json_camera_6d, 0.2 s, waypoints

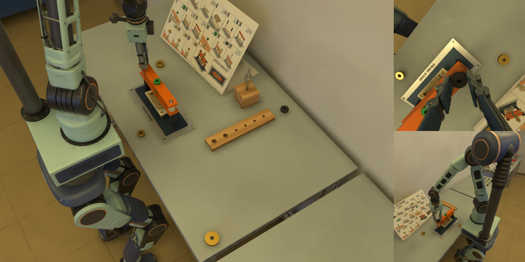R -187 -251 1417, 2 57 82, 3 -82 57, 28. Base. Camera 1168, -1 -59 -81
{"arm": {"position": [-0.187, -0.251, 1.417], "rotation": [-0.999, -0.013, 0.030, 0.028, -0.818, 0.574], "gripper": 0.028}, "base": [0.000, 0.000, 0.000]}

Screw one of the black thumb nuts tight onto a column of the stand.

{"arm": {"position": [-0.189, -0.251, 1.417], "rotation": [-0.877, -0.380, 0.293, 0.479, -0.722, 0.499], "gripper": 0.018}, "base": [0.000, 0.000, 0.000]}
